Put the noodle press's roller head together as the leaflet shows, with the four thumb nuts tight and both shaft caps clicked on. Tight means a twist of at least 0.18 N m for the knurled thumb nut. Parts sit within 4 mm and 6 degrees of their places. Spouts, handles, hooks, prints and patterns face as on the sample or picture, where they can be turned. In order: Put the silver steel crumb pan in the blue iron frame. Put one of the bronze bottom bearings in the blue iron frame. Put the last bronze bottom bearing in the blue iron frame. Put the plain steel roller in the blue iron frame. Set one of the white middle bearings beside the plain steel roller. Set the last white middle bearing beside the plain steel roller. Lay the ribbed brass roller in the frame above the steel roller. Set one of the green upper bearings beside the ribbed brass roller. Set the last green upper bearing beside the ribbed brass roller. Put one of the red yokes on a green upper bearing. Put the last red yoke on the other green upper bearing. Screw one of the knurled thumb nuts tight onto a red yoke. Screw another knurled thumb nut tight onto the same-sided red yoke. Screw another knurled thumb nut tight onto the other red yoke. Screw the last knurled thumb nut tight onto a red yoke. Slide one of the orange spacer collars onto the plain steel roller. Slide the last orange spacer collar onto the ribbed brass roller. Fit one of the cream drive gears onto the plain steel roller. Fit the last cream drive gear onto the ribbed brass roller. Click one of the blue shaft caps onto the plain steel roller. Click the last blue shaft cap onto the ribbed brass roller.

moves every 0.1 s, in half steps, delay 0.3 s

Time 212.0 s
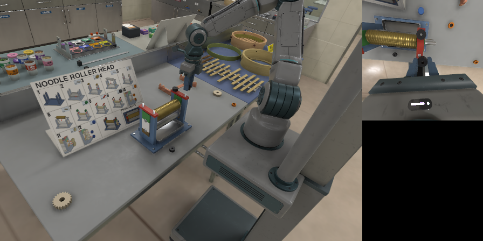C539 R522629458501600500547499588025e599527469

hold
R500500500
hold
hold
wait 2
R499506502
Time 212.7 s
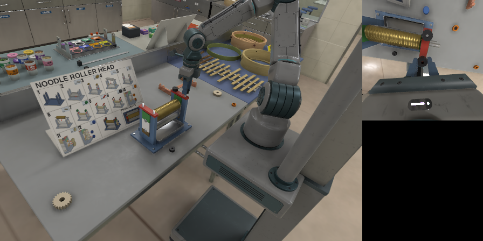C539 R522633457501600500543500590025e596530471

R499510502
R499512502
R500512500e495510509
R500516500
R500520500
hold
R499506502
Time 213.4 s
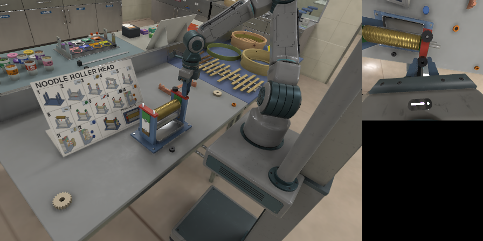C539 R522635458501600500543500590025e595531472

hold
hold
R499504502500546500500
R500502500500592500500
R500502500500610500500
R500502500500610500500e475460456
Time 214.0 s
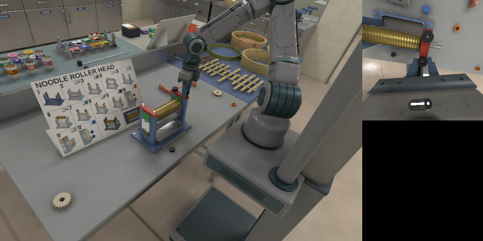C539 R522637458500600500547500588025e594532473

R500502500501610498500
R500502500501610498500
R500502500500610500500
R500502500500610500500e474474458
R499502502501610498500
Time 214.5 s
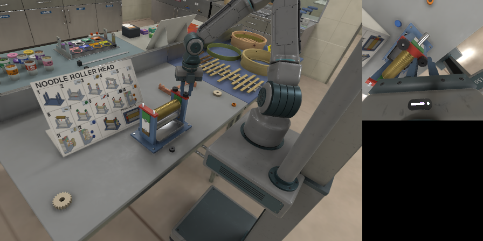C539 R522637458501600500600499496025e587519459

R499502502500610500500
R499500502500610500500
R499500502500610500500e476486468
R497500501500610500500
R497500501500610500500
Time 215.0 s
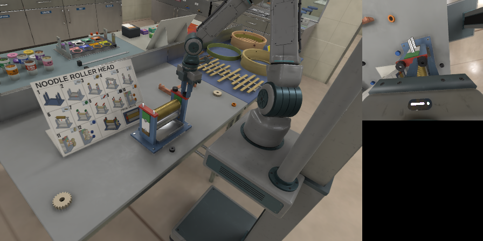C539 R522637458501600500547499412025e580513448

R497500501500608500500
R499500502500608500500
R499500502500610500500
R499500502500610500500e486496479
R499500502500610500500
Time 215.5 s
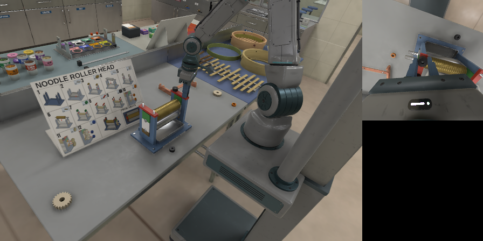C539 R522637458501600500448500415025e574510439

R499500502500610500500
R499500502500610500500
R499500502500608500500
R499500502501608498500
R499500502500610500500
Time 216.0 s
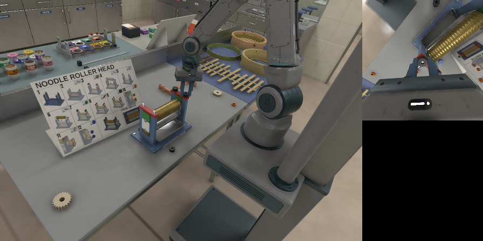C539 R522637458500600500400500492025e570509434

R499500502500610500500e489500486
R499500502500610500500
R499500502500610500500
R499500502500608500500
R501500503500608500500
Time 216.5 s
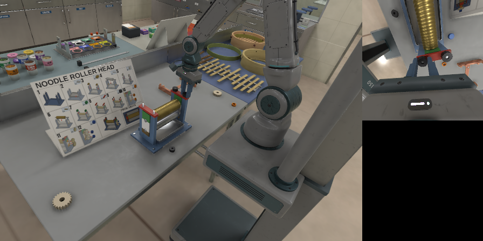C539 R522637458501600500442500582025e566508429

R501500503500602500511
R499500502500564500500
R499500502500522500500
hold
R501500498500492500500
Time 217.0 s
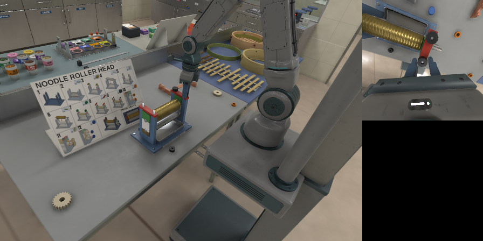C539 R522637458501600500537500593036e562508424

R501500498500454500500
R500500500500416500500
R500500500500398500500e516500522
R500500500500394500500
R502500501500392500500
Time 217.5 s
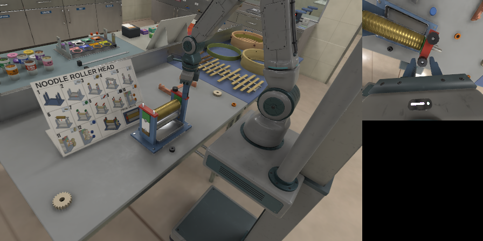C539 R522637458501600500506500600036e563508425

R500500500500392500500
R500500500500394500500
R500500500500394500500
R500500500498394499500
R500500500499394497500e516504526
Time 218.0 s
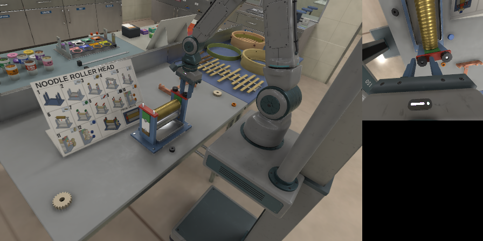C539 R522637458500600500419500558036e567508430

R500500500500394500500
R500500500500394500500
R500500500500394500500
R500500500500392500500
R502500501500392500500
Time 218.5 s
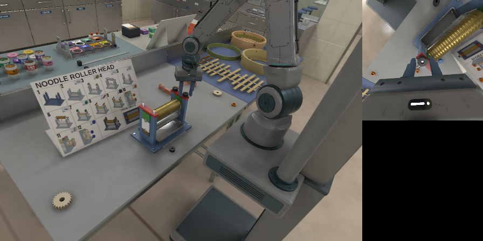C539 R522637458501600500407501462036e571509436

R500500500500394500500
R500500500500394500500e520510532
R500500500500394500500
R502500501500394500500
R500500500501394498500
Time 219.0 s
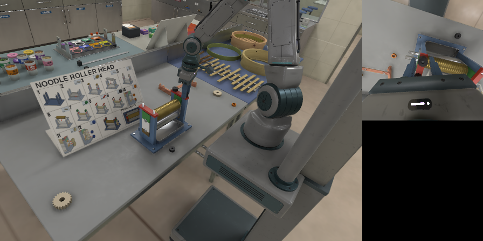C539 R522637458501600500473500404036e574510440

R500500500501394498500e523518539
R500500500498394499500
R500500500498394499500
R500500500500394500500
R500500500500394500500
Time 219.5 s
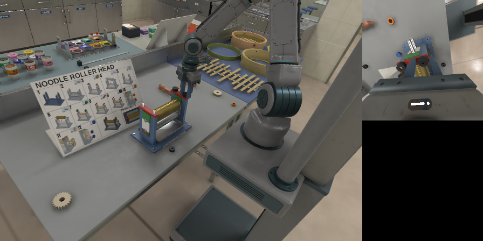C539 R522637458501600500567499426036e580514449

R500500500500394500500
R500500500500394500500e527536548
R501500498500394500500
R500500500498394499500
R500500500498394499500
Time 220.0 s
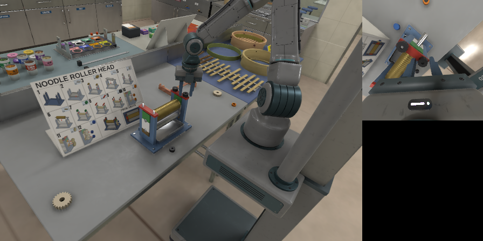C539 R522637458501600500598499518036e587520460

R500502500500394500500
R500500500500400500484
R498500499500438500500
R500500500500478500500
hold
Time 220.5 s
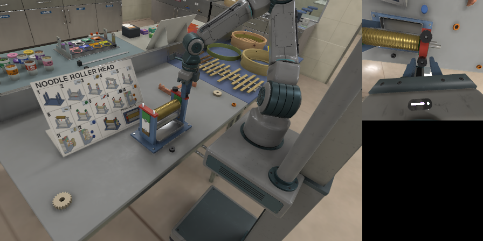C539 R522637458501600500538499593036e594531472

hold
R502500501500502500492
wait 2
R502502501500544500500e495488488
R502502501500590500500
R500502500500606500500
R500502500500608500500
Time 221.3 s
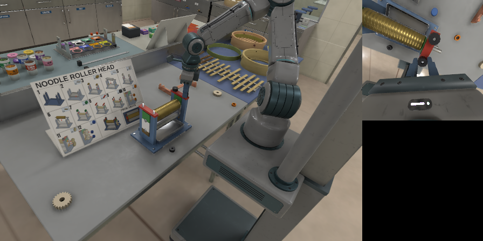C539 R522637458501600500524500597025e595533474

R500502500500608500500
R500502500500608500500e476464459
R500502500500608500500
R500502500500606500500
R500502500501606498500
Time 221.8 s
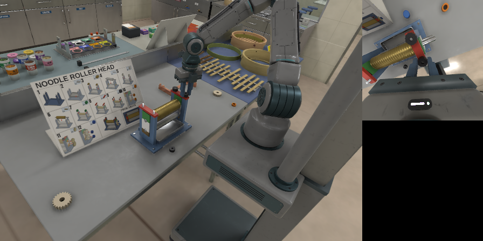C539 R522637458501600500594499533025e589522463

R500502500501606498500e473476460
R500500500503606499500
R499500502500606500500
R497500501500606500500
R497500501500606500500
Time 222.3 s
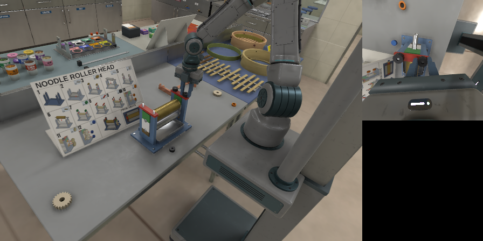C539 R522637458501600499584499446025e583516454

R497500501500606500500e479488471
R497500501500604500500
R497500501500604500500
R499500502501606498500
R498500504501606498500
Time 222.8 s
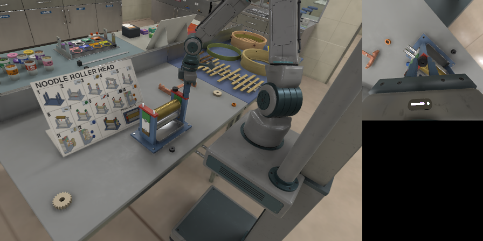C539 R522637458501600499499499400025e577511444

R498500504502606501500
R498500504502606501500e488496480
R498500504502606501500
R498500504500606500500
R498500504501606498500
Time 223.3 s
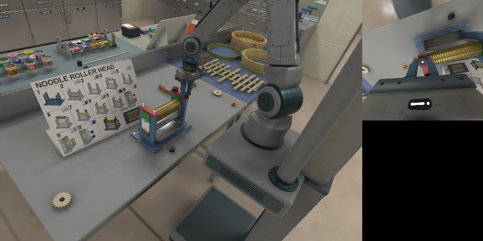C539 R522637457501600499415500447025e571509436

R498500504501606498500
R498500504502606501500
R501500503502606501500
R501500503500606500500
R501500503501606498500e490500488
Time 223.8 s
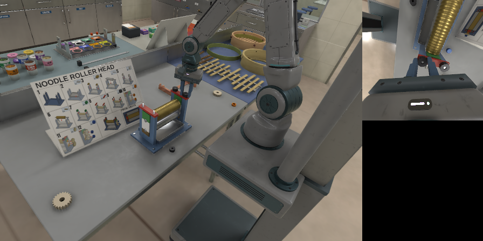C539 R522637457501600499410501543025e568508431

R501500503501604498500
R501500503500604500500
R501500503500598500511
R501500503500562500500
R500500500500522500500
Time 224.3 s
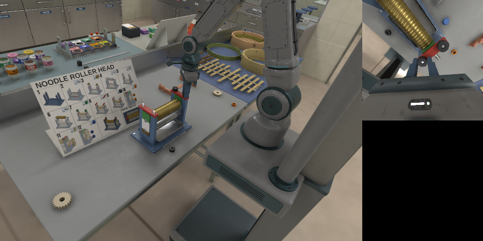C539 R522637458501600500488501599025e564508427

hold
R500500500501492498500
R500500500500454500500
R500500500500414500500
R502500501500396500500
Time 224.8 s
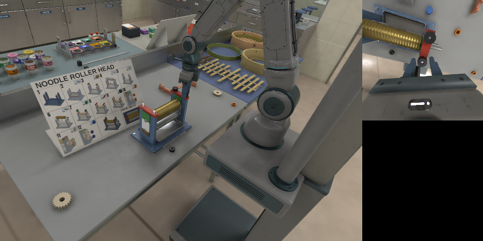C539 R522637458501600500535500594036e563508424

R500500500500394500500
R500500500500394500500
R500500500500392500500e518502522
R500500500500392500500
R502500501500394500500
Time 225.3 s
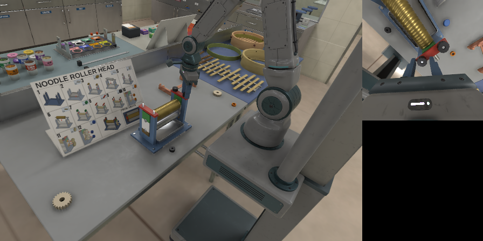C539 R522637458501600500463500593036e565508427

R501500498498394499500
R501500498498394499500
R500500500500392500500
R500500500500392500500
R500500500500394500500e517506529
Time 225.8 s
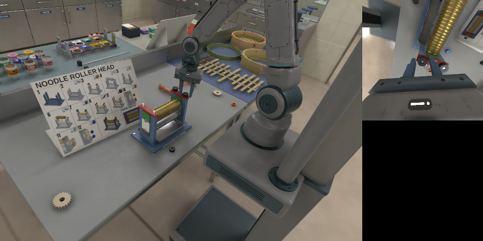C539 R522637458501600500402501518036e569509432

R499500502500394500500
R502500501500394500500
R500500500500394500500
R500500500500392500500
R500500500500392500500e521512533
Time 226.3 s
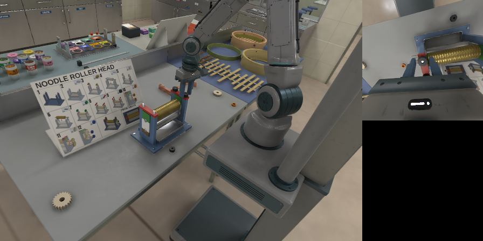C539 R522637458501600500441500419036e574510440

R500500500500394500500
R500500500500394500500
R500500500500394500500
R500500500501394498500
R500500500500394500500e526524542
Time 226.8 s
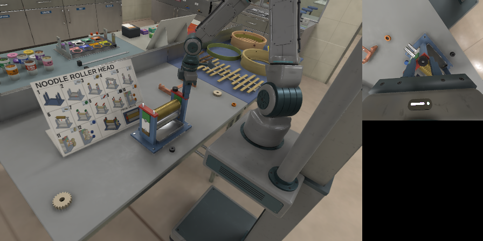C539 R522637458501600500528500404036e579512446

R500500500500394500500
R502500501500394500500
R500500500500392500500
R500500500500392500500e527538549
R500500500500394500500
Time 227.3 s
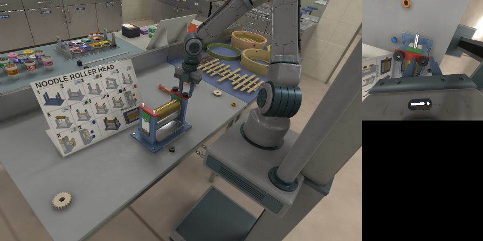C539 R522637458501600500596499473036e585518457

R500500500500394500500
R499500497500394500500
R501500498498394499500
R500502500498400499484e518546540
R499502502500438500500
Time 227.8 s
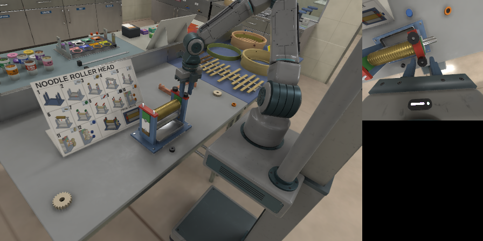C539 R522637458500600500567500575036e593529471

R500500500
R500500500500498500500
hold
R500500500500500500492
hold
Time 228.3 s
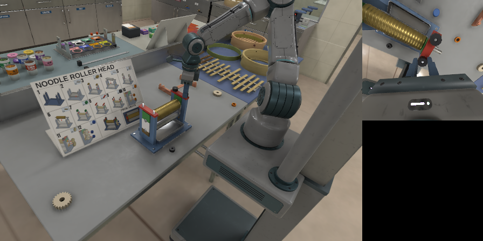C539 R522637457501600500515500599025e596535476

hold
R502500501500546500500
R502500501500590500500
R500500500500606500500e482460464
R500500500500606500500
R500500500501606498500
R500500500501606498500
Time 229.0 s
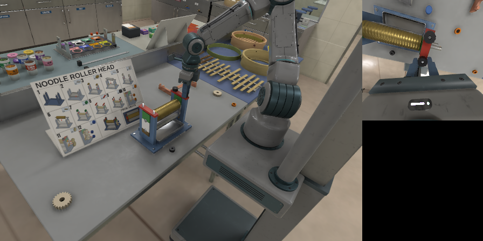C539 R522637458501600499546500589025e594531473

R500500500501606498500
R500500500501606498500e475470456
R500500500501606498500
R500500500500606500500
R500500500500606500500
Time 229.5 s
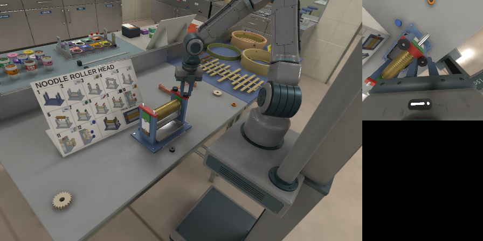C539 R522637458501600499600499509025e588521461

R499500502501606498500e473480464
R499500502501606498500
R497500501500606500500
R497500501502606501500
R497500501502604501500
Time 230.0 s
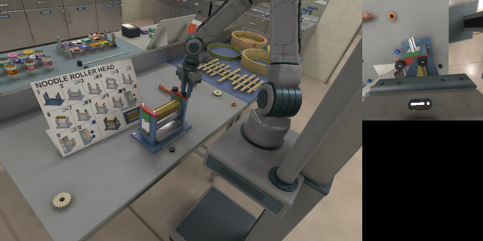C539 R522637458501600499560499420025e581514450

R497500501500604500500e483492476
R497500501500606500500
R499500502500606500500
R499500502500606500500
R498500504500606500500
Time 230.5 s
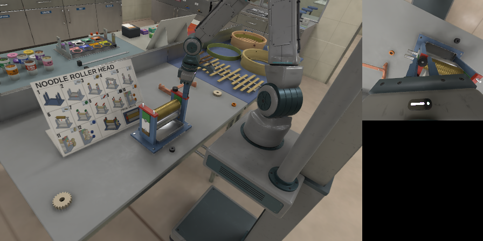C539 R522637458501600500466500406025e575510441

R498500504500606500500
R499500502500608500500e487496482
R501500498500608500500
R499500497500606500500
R498500499500608500500
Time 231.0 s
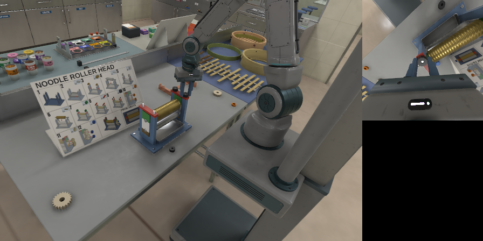C539 R522637458501600500401501488026e569509434

R497500501500608500500
R499500502500608500500
R499500502502608501500e491500487
R497500501502608501500
R499500502500608500500
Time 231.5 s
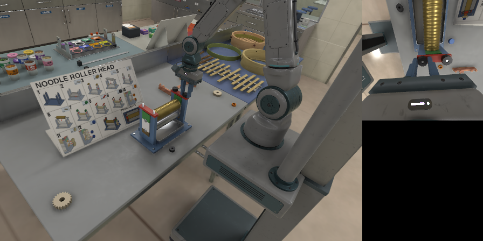C539 R522637458501600499437501577026e565508428

R499500502500600500510
R499500502500562500500
R502500501500524500500
hold
R500500500501492498500
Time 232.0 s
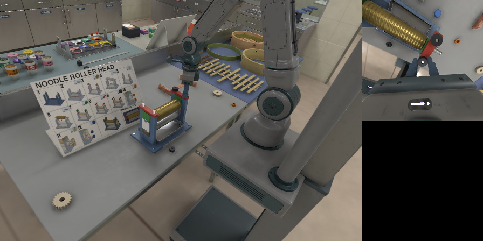C539 R522637458501600500520500598034e563508425

R500500500500454500500
R500500500500414500500
R500498500500394500500
R500500500500392500500
R500500500500392500500e518502522
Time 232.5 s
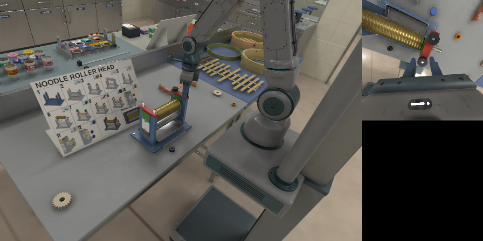C539 R522637458501600500516500599036e563508425

R500500500500392500500
R500500500500392500500
R500500500500392500500
R500500500498392499500
R500500500498392499500
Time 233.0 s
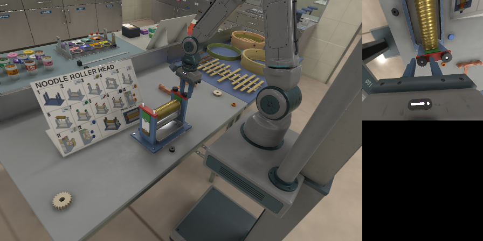C539 R522637458501600500418500558036e568508431

R500500500500392500500
R500500500500392500500e519504525
R500500500500394500500
R502500501500394500500
R501500498500392500500
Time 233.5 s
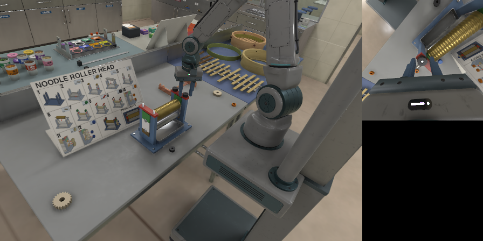C539 R522637458501600500405501470036e570509435

R500500500500392500500
R499500502500392500500e520510535
R500500500500392500500
R500500500500392500500
R501500498501392498500
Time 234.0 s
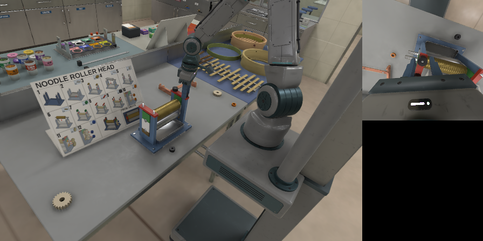C539 R522637458501600500476500403036e575511441

R500500500500394500500e525520539
R500500500500394500500
R502500501500392500500
R500500500500392500500
R500500500500392500500
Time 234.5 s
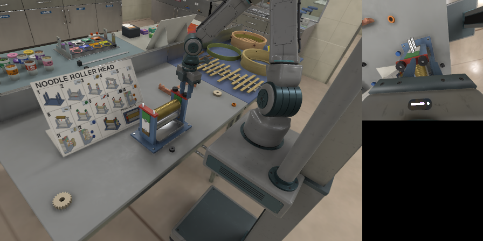C539 R522637458501600500577499436036e583516453

R500500500500392500500e527536549
R500500500500394500500
R500500500500394500500
R500500500500392500500
R500500500500392500500
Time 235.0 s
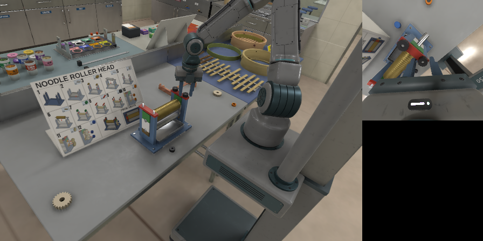C539 R522637458501600500597499523036e589522463

R500500500501392498500e519548543
R500500500501400498479
R500502500500438500500
R500500500500478500500
hold
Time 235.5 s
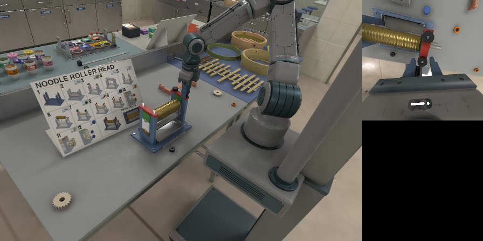C539 R522637458501600500531499595036e595533475

hold
hold
R502500501500546500500
R502500501500590500500
R499500502500608500500
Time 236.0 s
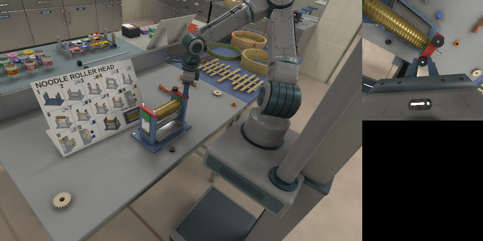C539 R522637457501600500504500600024e596537477

R497500501500610500500e481458461
R500500500502608501500
R500500500502610501500
R500500500500608500500
R500500500500608500500e476468459
